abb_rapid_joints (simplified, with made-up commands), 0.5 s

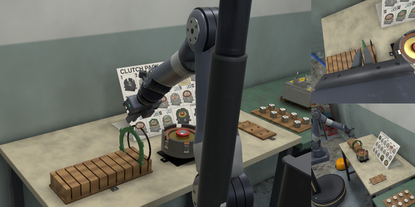R joints 12 23 99 25 23 -36, 572 -74 197, 62 4 -79, 6 -100 0, 10. Torso joints 494. Base. Camera -461 567 749, 75 -54 -38, -56 -82 5
MoveAbsJ [12.4,22.7,99.2,25.3,23.0,-35.9], v10, fine, tool0;
g_MoveTo 10.0;
Set_torso [493.8];
Set_base [0.0,0.0,0.0];

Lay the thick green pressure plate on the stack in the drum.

MoveAbsJ [12.4,22.8,99.1,24.3,23.2,-35.1], v10, fine, tool0;
Set_base [-0.1,0.2,0.0];
